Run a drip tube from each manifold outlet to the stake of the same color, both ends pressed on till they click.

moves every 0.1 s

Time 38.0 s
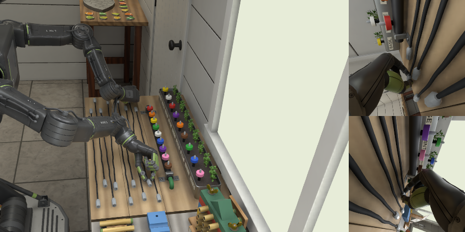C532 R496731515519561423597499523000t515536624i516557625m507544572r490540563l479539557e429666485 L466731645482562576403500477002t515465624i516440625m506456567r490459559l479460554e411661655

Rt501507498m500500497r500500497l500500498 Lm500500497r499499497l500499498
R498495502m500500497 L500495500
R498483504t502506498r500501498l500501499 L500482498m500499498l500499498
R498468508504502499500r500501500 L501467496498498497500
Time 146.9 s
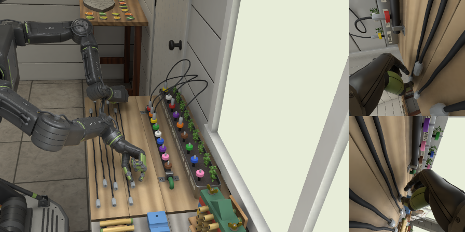C532 R485730512519561423597499524008t512531624i515564625m506543575r490540566l478539559e425666478 L454731641482562577403500477010t515471624i515435625m507456574r490460566l479461559e411656656

R499506499 L499503500
R499506498t505496501 L500503500
R499506497t507496501
R498505497t509496501
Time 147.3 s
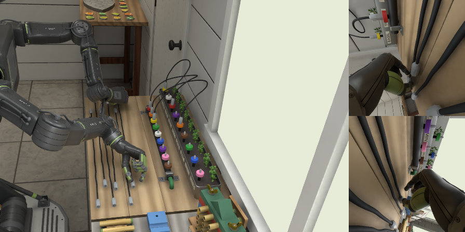C532 R486731513519561423597499524010t509529623i515565625m506543575r490540566l478539559e425666479 L454732641482562577403500477011t514471624i515436625m507456574r490460566l479461559e411657655

Rt510497502 Lt501500500
Rt511499502
Rt512503501
Rt509505500 L499500499
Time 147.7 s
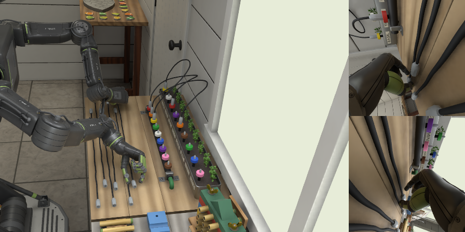C532 R485732512519561423597500524017t514523625i515565625m506543575r490540566l478539559e425667479 L454732641482562577403500477011t514471624i515436625m507456574r490460566l479461559e411657655

Rt506509499i500497500 Lt501496500i500503500
R499500500t502506499i500496500 L499500498t501495500i501505500
R499499501t501506499i500496500 L500499497i501506500
R500498502i500495500 L500499497t501495500i501507500
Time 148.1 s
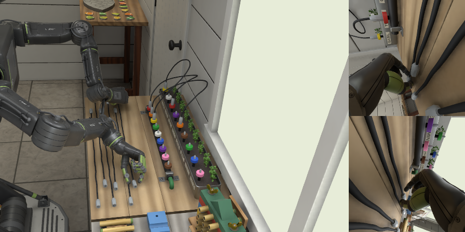C532 R485732512519561423597500524012t513525625i515561625m506543575r490540566l478539559e425667479 L454732641483562577403500477006t515468624i515438626m507456574r490460566l479461559e412657655

Ri501496500 L499500499t500496500i501507500
R499498501i501495500 Lt501499500i501504499
Ri501495500 Lt501492497i502510496m500500498r500500498l500499499
Ri500495500 Lt502485494i503517493m500500497r500500497l501500497
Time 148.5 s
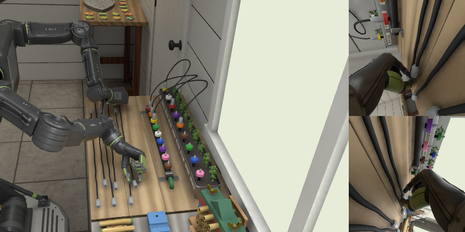C532 R485732512519562423597500524008t513527625i516557626m506543575r490540566l478539559e425666479 L454732640483562577403501477004t515467625i515440626m507456574r490460566l479461559e412657655

Ri500495500 Lt502482493i503519492m500500497
Rt502504499i500499500 Lt502482494m500500497r500500497l501499497
Rt502502500i499513499 Lt502483494i504519492m500500497r500500497l501500497
R499499500i498516498 Lm500500497r500500497l500500498
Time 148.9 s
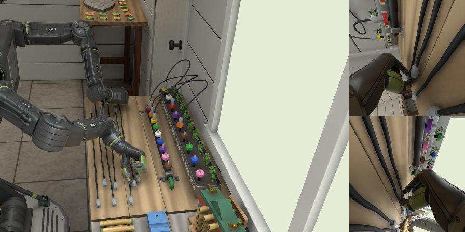C532 R485732512519562424597500524006t514528624i516556627m506543575r490540566l478539559e425666479 L454732640483562577403501477001t515465624i516442626m507456570r490460562l479461555e412657655

Rt502502500i498514497 Lm500500497r500500497l500500498
Ri499504499
Rt502501499i500498501 Lm500500497r500499497l500499498
hold
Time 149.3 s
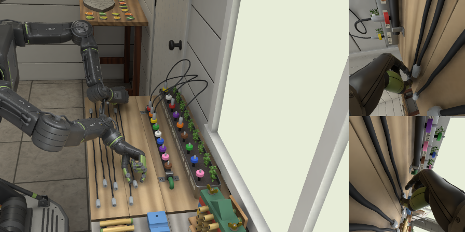C532 R485732512519562423597500524012t514529625i515568624m506543575r490540566l478539559e425666479 L454731641483561577403501477001t514465623i519442626m507456567r490460559l479461553e412657655

Lt504483494m500500497l500499498
Rt503501500 Lm500500497r499499498
R500499500
R500499499
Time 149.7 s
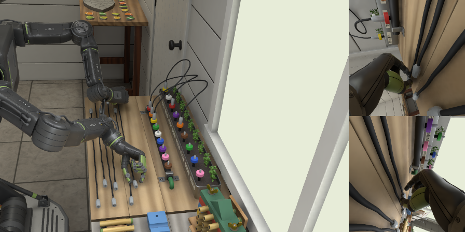C532 R485732512519562423597500524011t514528624i515565625m506543574r490540566l478539559e425666479 L454731641483561577403501477001t514465624i519442626m507456563r490458557l479459551e412657655

R500500498 Lt505483494m500499500r500498499l500499500
hold
Rt502502500
hold
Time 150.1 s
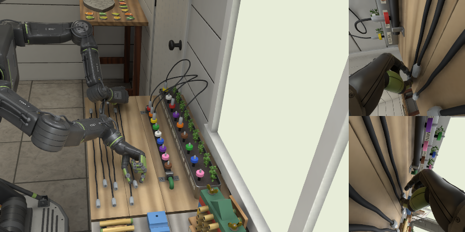C532 R485732512519562424597500524011t515528624i515565625m506543574r490540566l478539559e425666478 L454731641483561577403501477002t515465624i519442626m507455563r490457556l478458551e412657655

hold
R500499499
R501498499 Lt505483494
R503498500
R504499501
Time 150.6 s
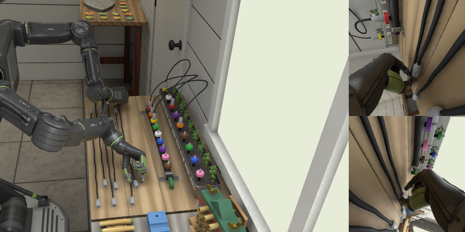C532 R486732512519562423597500524010t516529624i515565625m506543574r490540566l478539559e425666478 L454731641483561577403501477002t515465624i519442626m507455563r490457556l478458551e412657655

R502500502
R500501501e502498503
R500501501
Rt502502500 Lt505483494
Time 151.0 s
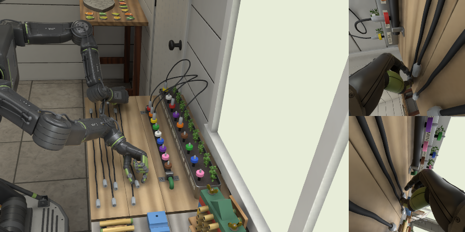C532 R487732512519561423597500524011t515528624i515565625m506543574r490540566l478539559e426666479 L454731641483561577403501477002t516465624i519442626m507455563r490457556l478458551e412657655

hold
hold
hold
R499497500t503503500
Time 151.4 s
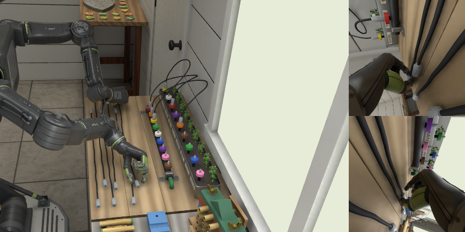C532 R487732512519562423597500524011t514528625i515565625m506543574r490540566l478539559e426666479 L454731641483561577403501477002t518465624i519442626m507455563r490457556l478458551e412657655

R499495500
R500495500t503502500
R501497501t500499500
R502499502t498498500
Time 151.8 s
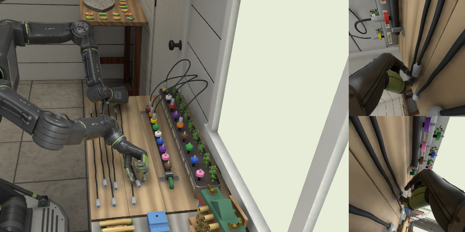C532 R487731512519562423597500524009t517531625i515565625m506543574r490540566l478539559e426665479 L454731641483561577403501477002t518465624i519442626m507455563r490457556l478458551e412657655

R502501502
R501502501
R500503500
R499502500
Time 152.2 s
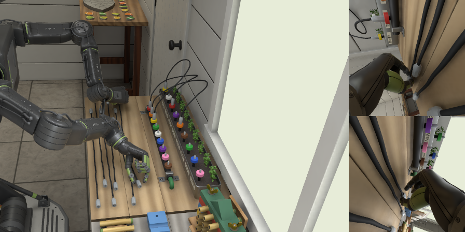C532 R488732512519562424597500524011t515529625i515565625m506543574r490540566l478539559e426666480 L454731641483561577403501477002t518465624i519442626m507455563r490457556l478458551e412657655

hold
hold
hold
hold
